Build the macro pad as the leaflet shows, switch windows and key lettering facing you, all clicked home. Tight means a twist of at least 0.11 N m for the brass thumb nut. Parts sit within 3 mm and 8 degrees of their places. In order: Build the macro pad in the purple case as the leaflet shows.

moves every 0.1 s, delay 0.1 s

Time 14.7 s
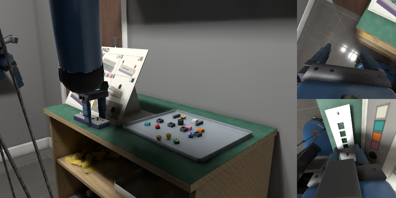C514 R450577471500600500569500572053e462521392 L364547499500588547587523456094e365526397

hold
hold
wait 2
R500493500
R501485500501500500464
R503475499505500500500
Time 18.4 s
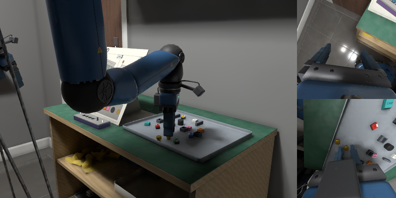C514 R515577435500600499521501598026e470525370 L364547499500588547587524456094e365526397

hold
hold
R500500500501500500474
hold
hold
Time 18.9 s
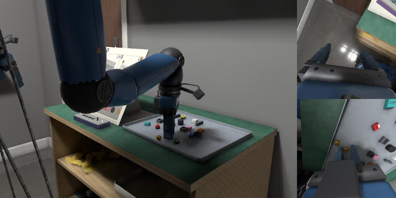C514 R515578435499600500521500598026e469525369 L364547499500588547587524456094e365526397

R500499500
hold
hold
hold
hold
R500492500
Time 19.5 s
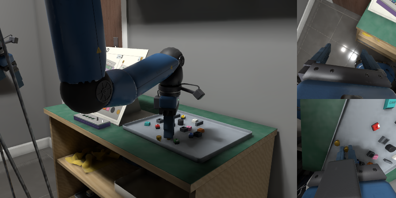C514 R515578435500600500521500598014e469525369 L364547499500588547587524456094e365526397

R499483500500500499500
R495472503503498497500
R489464508507495495500
R478466516513487492500
R465474523519478488500
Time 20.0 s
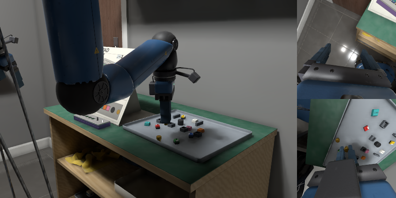C514 R510563439507599512511488599014e466526365 L364547499500588547587524456094e365526397

R453483529522470486500
R446490533521464486500
R443496534514462489500
R441499534506462491500
R442500535502462491500
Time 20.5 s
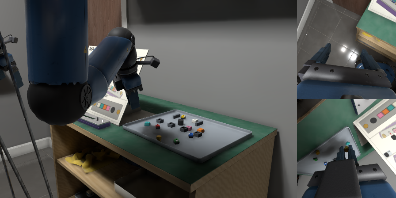C514 R481558456509589545446466577014e464525352 L364547499500588547587524457094e365526397

R443500537500462491500
R445501537497463491500
R446502537492463490500
R449504534482464490500
R453506530474466489500
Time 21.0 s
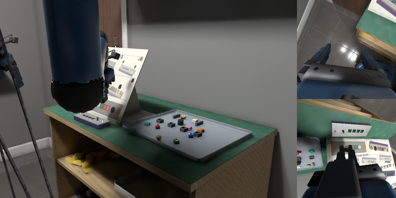C514 R452559475496594534404487526014e464524379 L364547499500588547587524457094e365526397

R457509528474474492500
R461512525478484495500
R471511517486492497500
R482509509495497499500
R491507504
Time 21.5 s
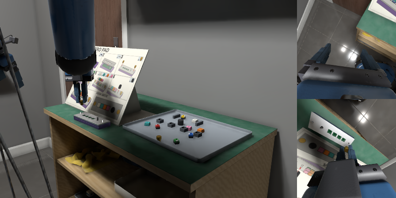C514 R434565487500600500400500499014e454513410 L363548499500588547587523456094e365526397

hold
R500500500500500500500
hold
hold
hold
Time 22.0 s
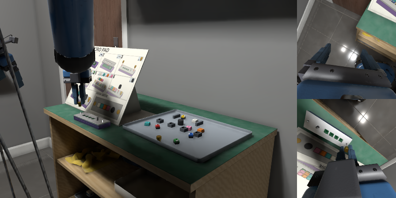C514 R433566487500600500400500499014e454512410 L364548499500588547587523456094e365526397

hold
R501502500
R501505500
R500510501
R499513501
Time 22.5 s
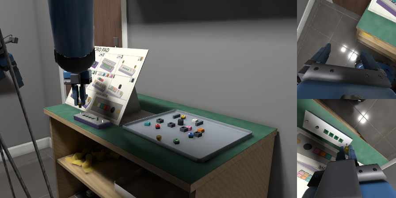C514 R433569487500600500400500499014e454512410 L364547499500588547587524456094e365526397

R500511501
R500508500
R500506500
R500505500
R500504500
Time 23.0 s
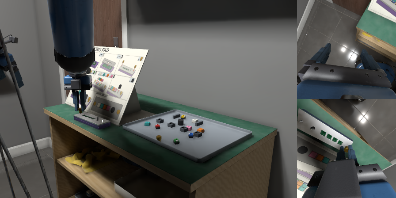C514 R433573487500600500400500499014e454512410 L364547499500588547587524456094e365526397

R500501500500503500500
R500501500500519500500
R500501500500536500500
R500501500501548500500
R500501500501554500500
